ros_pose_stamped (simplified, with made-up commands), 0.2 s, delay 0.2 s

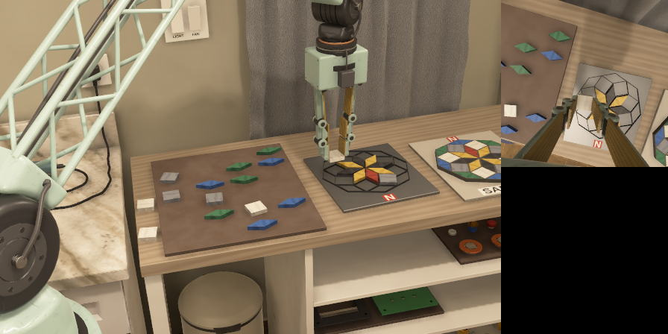R 866 327 83, -2 0 -100, 97 -24 -2, 38. Camera -43 -733 792, 47 74 -48, 83 -56 -6
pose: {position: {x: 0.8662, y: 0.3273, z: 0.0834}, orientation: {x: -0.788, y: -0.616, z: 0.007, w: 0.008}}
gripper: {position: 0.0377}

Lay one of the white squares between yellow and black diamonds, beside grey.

pose: {position: {x: 0.9501, y: 0.2680, z: 0.0766}, orientation: {x: -0.710, y: -0.705, z: 0.002, w: -0.001}}
gripper: {position: 0.0332}
